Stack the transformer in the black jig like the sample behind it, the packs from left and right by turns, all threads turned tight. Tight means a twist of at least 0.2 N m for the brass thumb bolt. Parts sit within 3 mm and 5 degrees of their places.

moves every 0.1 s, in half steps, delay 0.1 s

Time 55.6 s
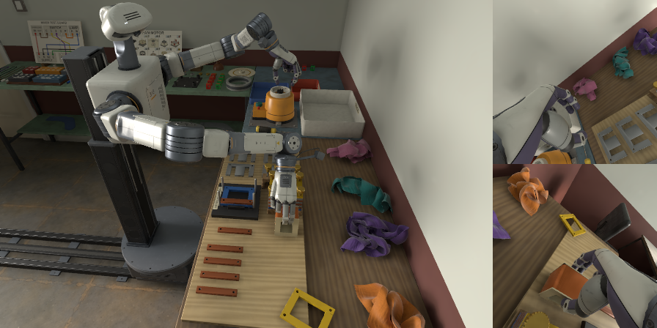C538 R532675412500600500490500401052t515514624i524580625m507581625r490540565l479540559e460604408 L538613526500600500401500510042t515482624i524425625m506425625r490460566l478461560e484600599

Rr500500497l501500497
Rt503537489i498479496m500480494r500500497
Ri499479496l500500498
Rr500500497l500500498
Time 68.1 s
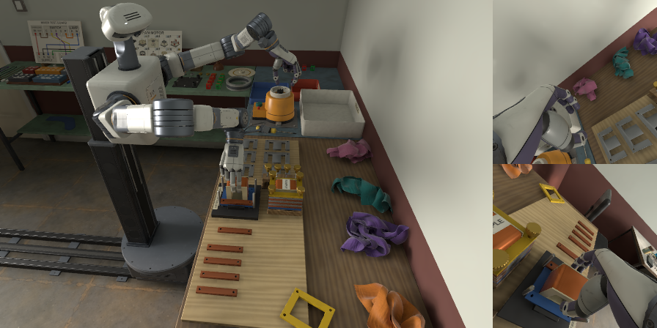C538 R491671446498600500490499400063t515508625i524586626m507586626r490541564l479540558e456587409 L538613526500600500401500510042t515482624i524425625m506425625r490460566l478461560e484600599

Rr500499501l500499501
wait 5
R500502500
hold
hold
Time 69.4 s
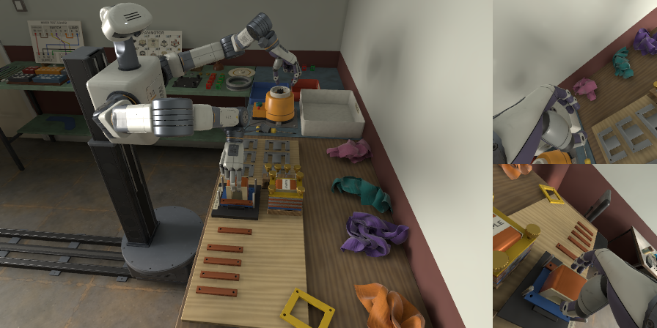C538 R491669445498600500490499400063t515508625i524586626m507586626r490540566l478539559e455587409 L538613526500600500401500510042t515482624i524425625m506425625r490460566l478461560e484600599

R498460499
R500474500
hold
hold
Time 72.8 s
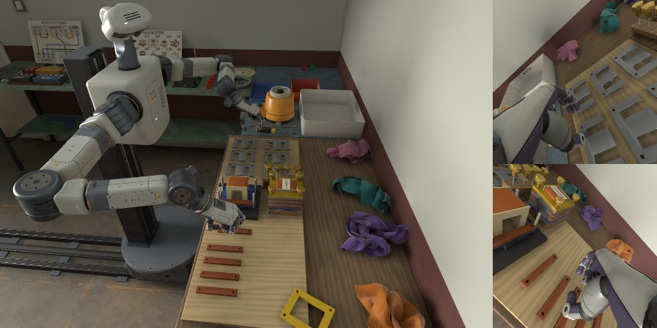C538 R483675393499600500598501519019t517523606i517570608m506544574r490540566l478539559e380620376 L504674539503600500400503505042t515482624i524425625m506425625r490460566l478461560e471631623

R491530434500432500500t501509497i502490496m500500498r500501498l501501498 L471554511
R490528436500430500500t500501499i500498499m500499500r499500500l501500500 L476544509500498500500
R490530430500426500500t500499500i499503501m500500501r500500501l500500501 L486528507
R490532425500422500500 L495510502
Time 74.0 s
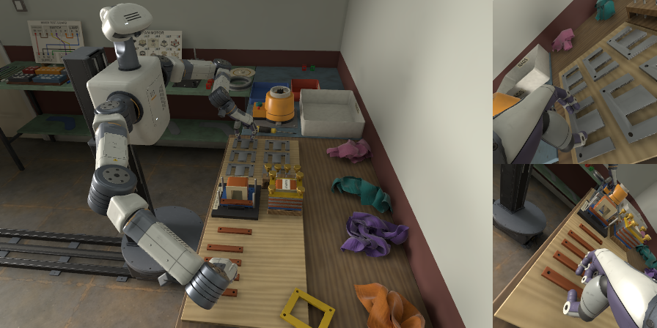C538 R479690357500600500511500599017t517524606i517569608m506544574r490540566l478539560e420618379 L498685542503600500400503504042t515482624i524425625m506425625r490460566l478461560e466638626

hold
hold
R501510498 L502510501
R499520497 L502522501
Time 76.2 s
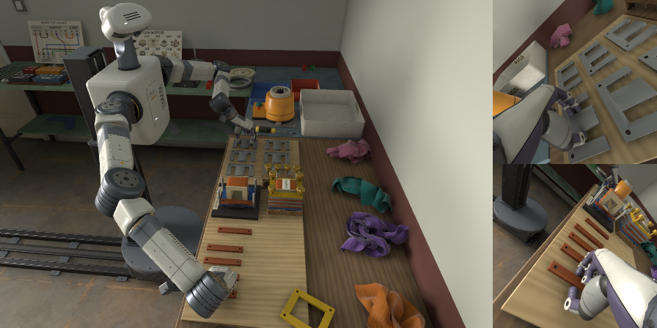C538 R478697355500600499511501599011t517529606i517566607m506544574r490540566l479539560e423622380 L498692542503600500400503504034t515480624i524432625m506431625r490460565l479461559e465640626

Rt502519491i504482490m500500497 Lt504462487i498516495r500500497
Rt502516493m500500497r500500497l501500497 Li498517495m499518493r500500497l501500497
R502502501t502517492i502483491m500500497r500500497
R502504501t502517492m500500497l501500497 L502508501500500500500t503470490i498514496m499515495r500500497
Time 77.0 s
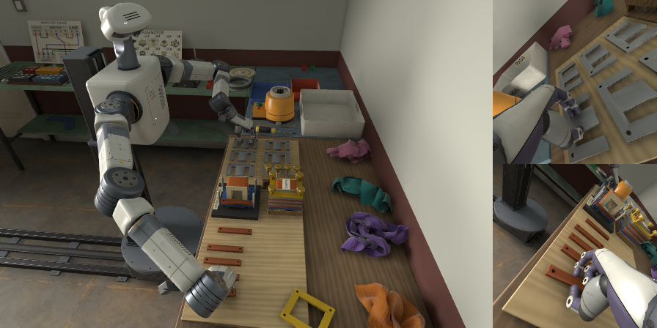C538 R478697355500600499510501599005t516533605i521562607m506544567r491540560l479539554e423622380 L498691542504600499400504504022t514471623i523436624m507432625r490460559l479461554e465640626

Rm500500497r499501498l500501499 Lt504472489m499516493r500499499
Lt505471488i498513495r500499498l500499499
hold
Rt505517491m500501499r500501499l500501499
Lr499499499l500499499
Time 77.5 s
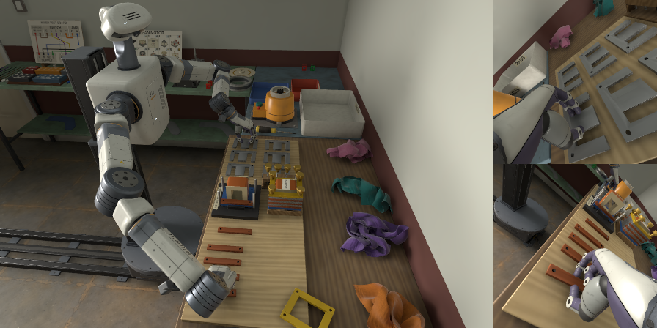C538 R478697356500600499510501599005t516533605i520563607m506544563r490541557l479540552e423622380 L498691542504600499400504504022t514471623i523436624m507432625r491459557l479459552e465640626

R503502499 L500502500
R503496499r500501499l500501499 L502496501
R503488499 L502488501r500498499
R500478500 L500478500
R497470501 L500470500
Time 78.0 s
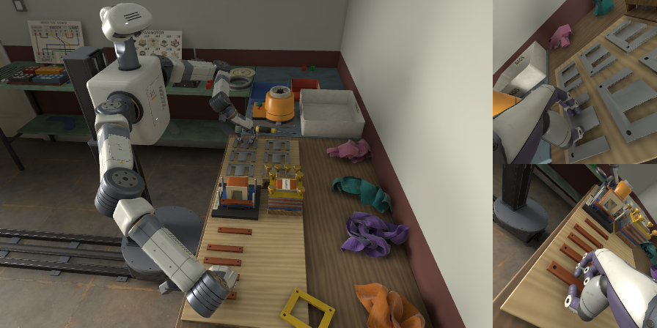C538 R479695355500600499510501599006t519532606i519562607m506545563r490542556l478542551e422621380 L498690542503600500400503504022t514471623i523436624m507432625r490457556l478458551e465639626

R498468499 L500464500
R500476500 L500470500
hold
hold
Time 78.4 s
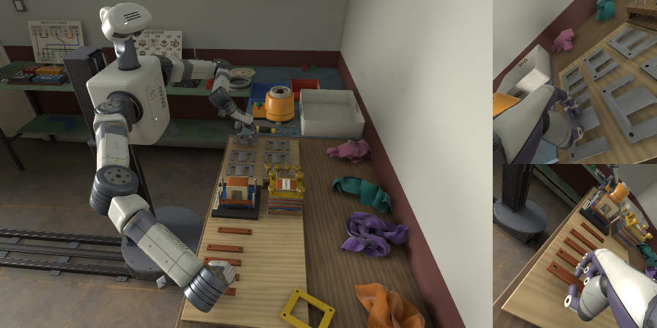C538 R478690355500600499511501599006t519532606i519562607m506545563r490542556l478542551e420619379 L498685542503600500400503504022t514471623i523436624m507432625r490457556l478458551e466637627

hold
L498496479
L497494459
L496492437e544510437
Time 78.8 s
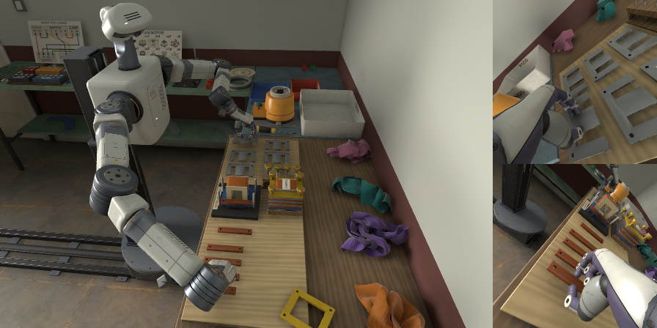C538 R478690356500600499511501599006t519532606i519562607m506545563r490542556l478542551e420619379 L498685541503600500400503504022t514471623i523436624m507432625r490457556l478458551e467638625

L495492425e548512419
L492492411500498500500e552514405
L492492402499498502500e547516392
L492490397499498502500e542512389
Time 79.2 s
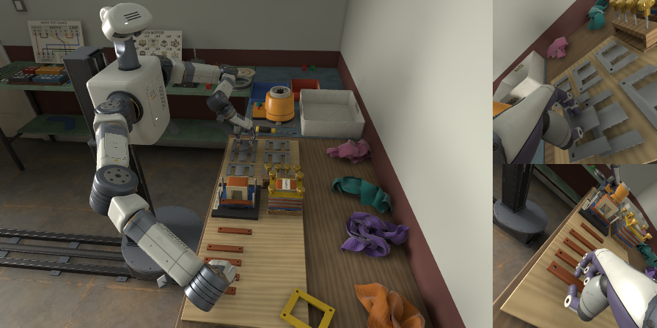C538 R478690355500600499511501599006t519532606i519562607m506545563r490542556l478542551e420619379 L497683525503600500400503503022t514471623i523436624m507432625r490457556l478458551e477641610

L493488396e534508388
L494490394500498500500e526504385
L493490396e517502385
L490490397500498500500e511496389
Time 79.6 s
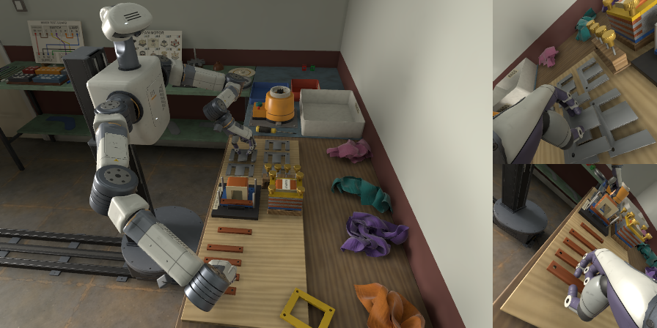C538 R478690355500600499511501599006t519532606i519562607m506545563r490542556l478542551e420619379 L496682504502600500400502502022t514471623i523436624m507432625r490457556l478458551e484643586

L491490399e511472395
L493490404500498500500e506468404
L495490414e499478416
L493498429e495480429
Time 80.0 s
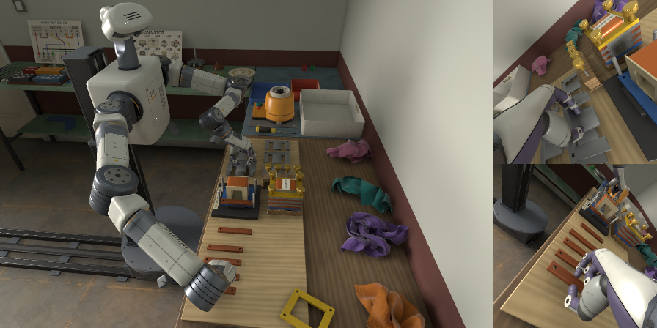C538 R478690355500600499511501599006t519532606i519562607m506545563r490542556l478542551e420619379 L495680483502600500400502500022t514471623i523436624m507432625r490457556l478458551e486639564

L495504443e496472446
L496506456e495482458
L496506465e494492469
L496504480499500502500
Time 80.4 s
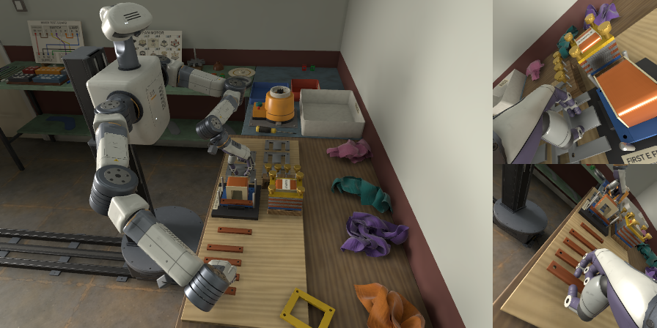C538 R478690355500600499511501599006t519532606i519562607m506545563r490542556l478542551e420619379 L494681470502600500400502500022t514471623i523436624m507432625r490457556l478458551e485635552

L499498493
hold
Ri502483490r500501499
hold
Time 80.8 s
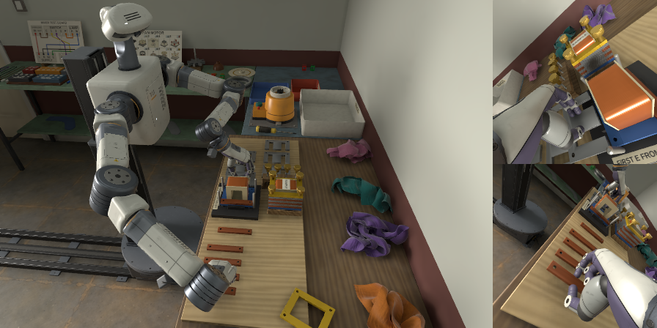C538 R478690355500600499511501599006t519532606i519562607m506545563r490542556l478542551e420619379 L493682467501600500400501500022t514471623i523436624m507432625r490457556l478458551e485635549

L499498493497498501500
L500498487497498503500
L498498481
L497498479
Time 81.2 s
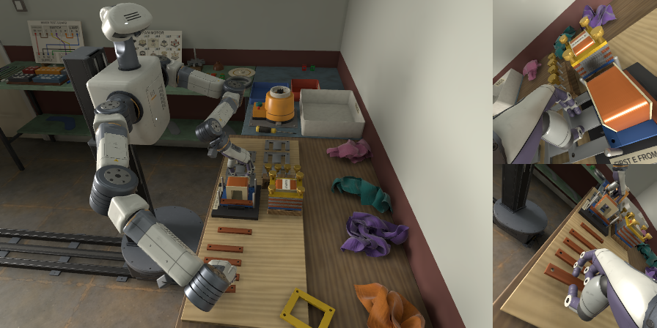C538 R478690355500600499511501599005t519533606i522562608m506545563r490543556l478542551e420619379 L494682466500600499400500499022t514471623i523436624m507432625r490457556l478458551e484635548

L496498480
Ri499483488 L498498481
L498498481
L497498479
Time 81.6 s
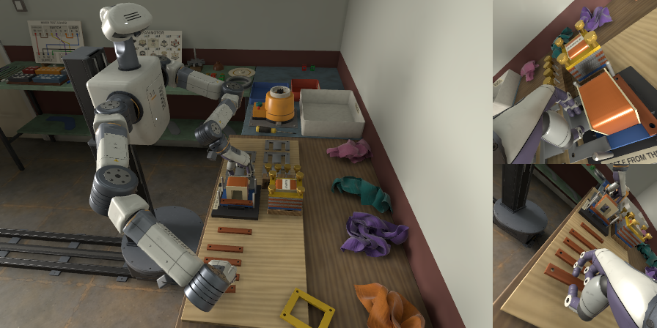C538 R478690355500600499511501599005t519533606i521562608m506545563r490543556l478542551e420619379 L493682461500600499400500499022t514471623i523436624m507432625r490457556l478458551e483635543

L497498477
L496498474
L497498483
hold
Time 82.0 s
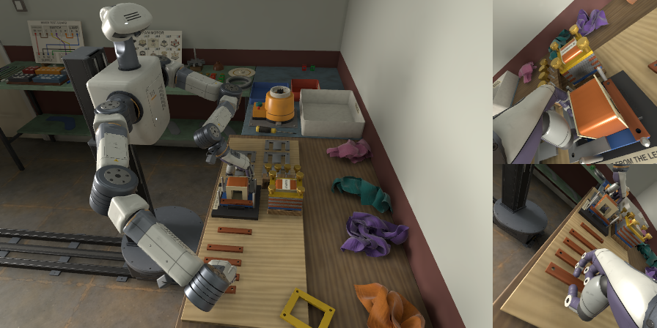C538 R478690355500600499511501599005t519533606i520562608m506545563r490543556l478542551e420619379 L493682457500600499400500499022t514471623i523436624m507432625r490457556l478458551e481635540

hold
hold
L500502500t504472489
Lt503480494i500507498m499511496r500501502l500501501
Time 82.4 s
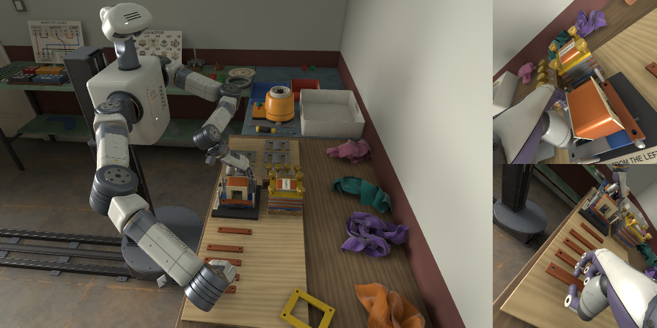C538 R478690355500600499511501599005t519533606i520562608m506545563r490543556l478542551e420619379 L493682456500600498400500499022t514471623i523436624m507432625r490457556l478458551e481635539

Lt502497499i500496500m499500499r500502506l501501503
Lt501509501i501489501m499493500r500501506l501503506
Lt501512501i501487501m499491500r500502508l501502507
Lt501513501
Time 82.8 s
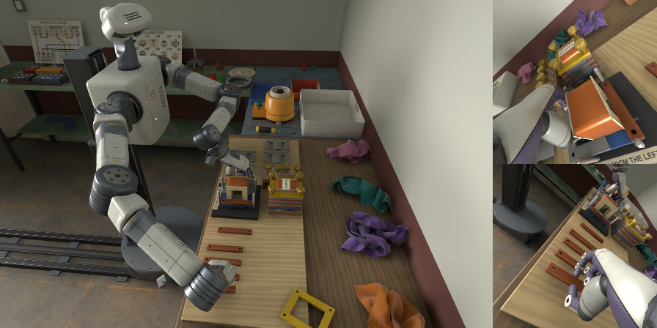C538 R478690355500600499511501599005t519533606i520562608m506545563r490543556l478542551e420619379 L492683456500600498400500499025t514472623i523433624m507431625r490458560l479460554e481635539

Lt501509501i500496501l500500503
Lt501505500m500499500
L500498500i500501500m500501500r500500501
L500488504t500501500
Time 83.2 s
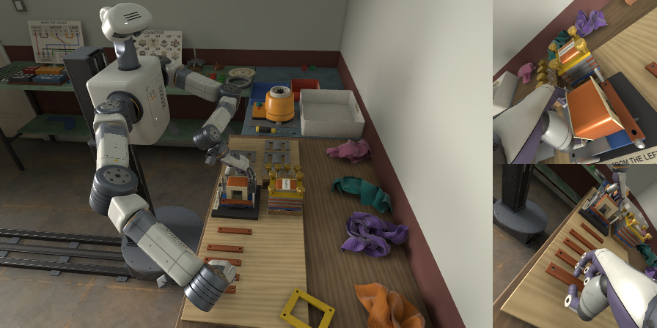C538 R478690355500600499511501599005t519533606i520562608m506545563r490543556l478542551e420619379 L493683456500600498400500499047t515485624i524423626m506423625r490460566l479461559e481635539

L500478509
Rt504517490i501483489 L502486525t500497500
L505500542e515496535
L509508552502498501500
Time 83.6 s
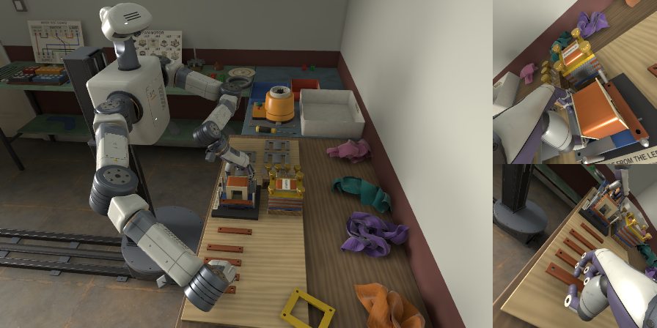C538 R478690355500600500511500599006t519533606i520562608m506545563r490543556l478542551e420619379 L493680460500600499400500499046t515485624i524425625m506424625r490460566l479461559e483634544

L509510552
L505518537
L500522520t499499500
L499518502
